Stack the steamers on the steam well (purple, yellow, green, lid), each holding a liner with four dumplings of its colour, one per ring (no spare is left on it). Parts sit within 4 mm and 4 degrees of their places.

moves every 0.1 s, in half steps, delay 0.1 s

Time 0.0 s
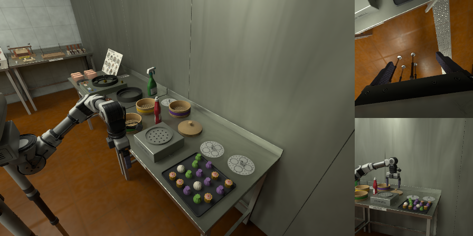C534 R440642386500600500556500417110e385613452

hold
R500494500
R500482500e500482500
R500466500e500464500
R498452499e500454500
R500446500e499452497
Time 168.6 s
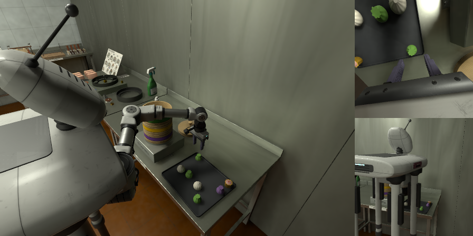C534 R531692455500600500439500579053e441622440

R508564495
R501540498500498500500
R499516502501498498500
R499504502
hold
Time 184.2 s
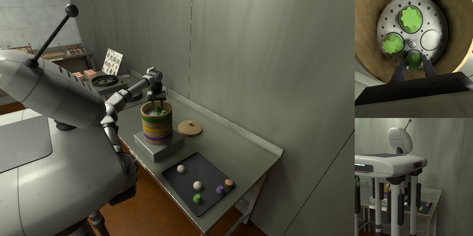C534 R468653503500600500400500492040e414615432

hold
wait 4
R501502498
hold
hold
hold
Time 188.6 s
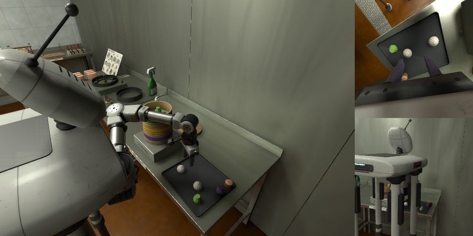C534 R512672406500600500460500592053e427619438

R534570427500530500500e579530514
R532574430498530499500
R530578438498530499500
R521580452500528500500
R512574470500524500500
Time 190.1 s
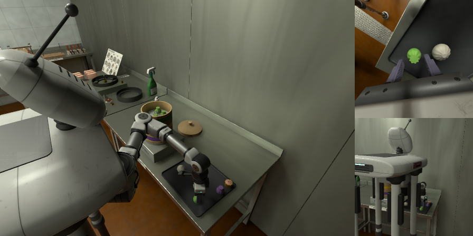C534 R523706383500600500501500600053e454634441

R498528499
R500526500
R500524500
R501518498
R500512500
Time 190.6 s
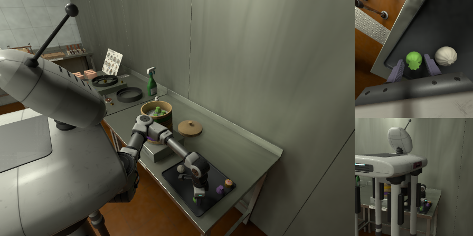C534 R523713383500600500501500600053e455637441

hold
hold
hold
R500500500500500500487
hold
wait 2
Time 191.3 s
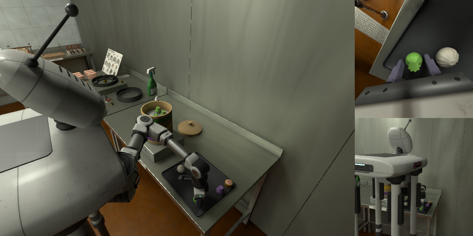C534 R523714383500600500501500600051e455638441

hold
hold
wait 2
R500488500
R500472500
R498444503
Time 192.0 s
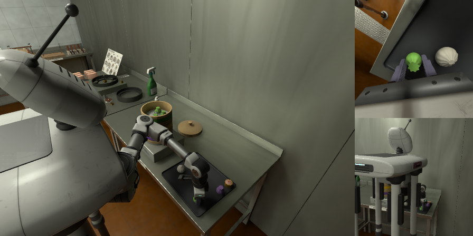C534 R523713383500600500501500600040e455638441

R494424510e479462499
R484412525e458462499
R476408542
R467414555
R460422563
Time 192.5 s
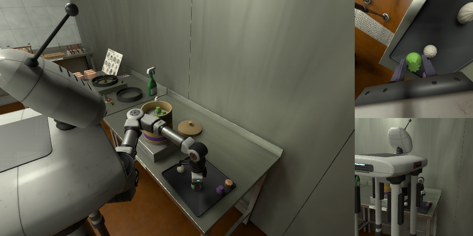C534 R519691390501600500501500600040e446628441

R456428569
R456430574
R455434575
R453436574
R453438574e438494478
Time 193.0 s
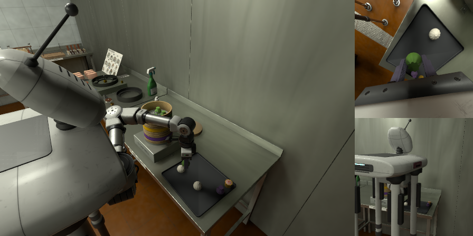C534 R509674407501600500501500600040e423621437

R454438577e444490476
R453440579e443462466
R451440578e451456465
R451442578
R453444579
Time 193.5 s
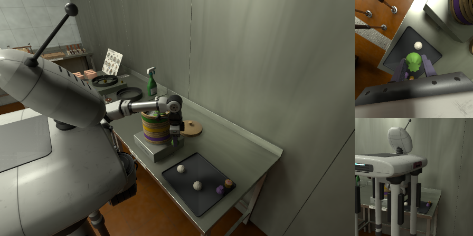C534 R495656429501600500501500600040e406615429

R451446581e473460468
R450446579e477454469
R449446581
R449452584
R448460586
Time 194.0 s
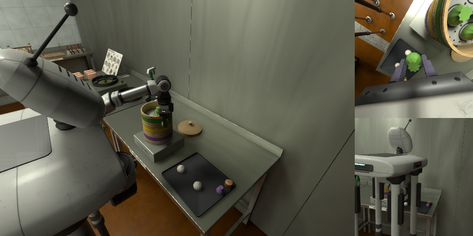C534 R482641451501600500501500600040e399608423

R445464586
R444470588
R445478591
R445490591
R446504589e514482500
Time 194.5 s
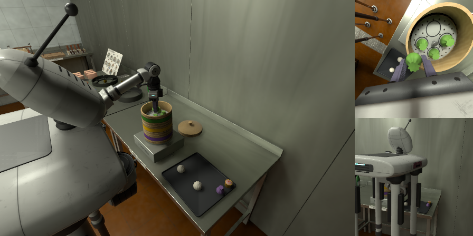C534 R467633475501600500501500600040e400608423

R450528582e511490502
R456550569
R474570545
R491574522
R498560506
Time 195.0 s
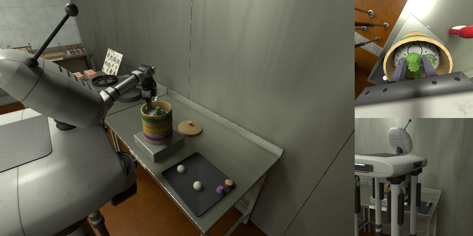C534 R457642492501600500501500600040e401610425

R500544500502500501500
R500532500
R502524501
R500516500
R500510500
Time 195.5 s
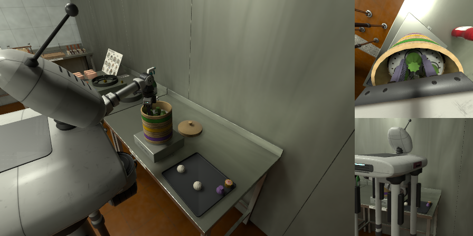C534 R456654493500600500501500600040e399615425

hold
hold
R501502498500500500512
hold
hold
hold
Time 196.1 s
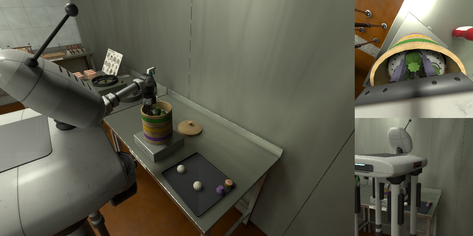C534 R456655493500600501501499600044e398616425

hold
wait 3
R500486500
R502470501
R501444503501504503500
R504424505500510507500
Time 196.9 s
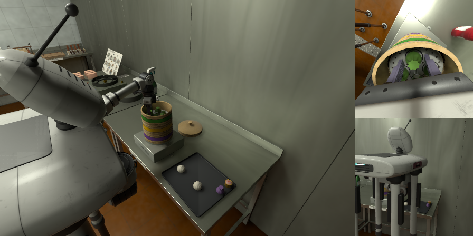C534 R456652493500600501501499600052e399615425

R514414516501514510500
R523422527501516510500
R531458534501516510500
R531496534501514510500
R519520522502510508500
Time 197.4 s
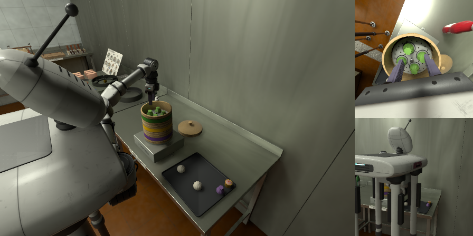C534 R460634497494600501512499599052e413604429

R508524510501506506500
R499518502
R500506500
hold
hold
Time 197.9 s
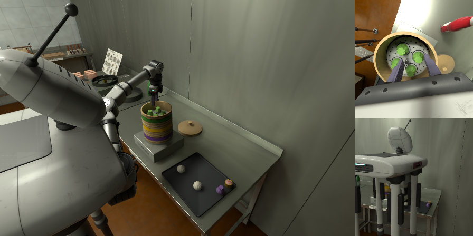C534 R463637501488599502518500598052e417606431

B501500500
B507495500
B519486500
B532476500
B541470500
B543469500
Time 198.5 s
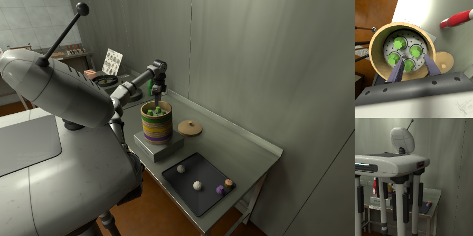C534 R472637500489599502518500598052e426606430

B539472500
B529479500
B515488500
hold
hold
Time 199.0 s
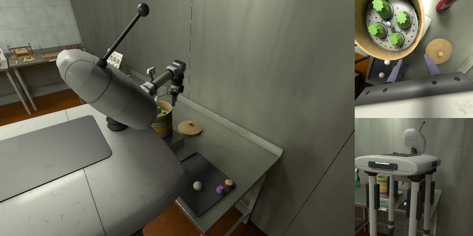C534 R495638499488599503518500598052e448606429

hold
hold
hold
hold
hold
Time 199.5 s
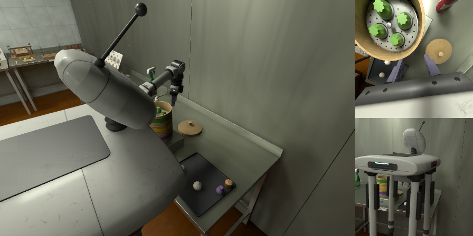C534 R494637499488599502518500598052e447606429

hold
R500498500
R500488500
R504478505
R517488518501504503500
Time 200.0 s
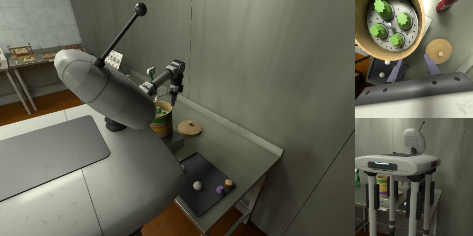C534 R494636499488599502518500598052e448605429

R531508534501508506500
R540540545502518511500
R542566550505526518500
R542582550507528519500
R542586550508530517500
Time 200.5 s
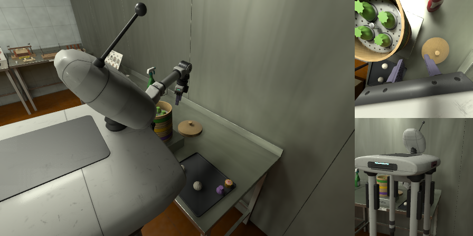C534 R501640507483598505528500596052e461608434

R541590552510530518500
R541590552512530519500
R540588549513530517500
R540588549513532517500
R540590549514532516500
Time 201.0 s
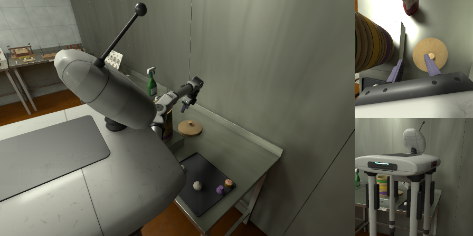C534 R512663520470593519552500585052e475619438

R539590546515530514500
R534584543513528513500
R528572534512524510500
R517554522510518506500
R508534510507512504500
